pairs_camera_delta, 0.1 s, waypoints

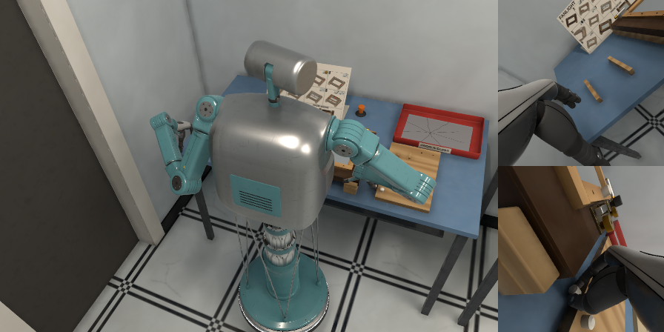R 552 85 1778, 42 71 56, 34 -70 63, 5, tips 15 33 125, 15 61 126, 6 44 74. L -276 -109 1823, 9 69 72, -41 68 -60, 96, tips 15 12 123, 21 -106 124, 4 -106 125. Base. Camera 1401, -9 -69 -72

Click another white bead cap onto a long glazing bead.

R: position x=+0 y=+1 z=+0 rotation rx=-0.1 ry=+0.0 rz=+0.1 grip=-5 thumb thumb_x=+1 thumb_y=+7 thumb_z=-3 index index_x=+1 index_y=-8 index_z=-3 middle middle_x=+0 middle_y=+0 middle_z=-2 | L: position x=+0 y=+0 z=+0 | base forward=+0 left=+0 turn_left=+0.0
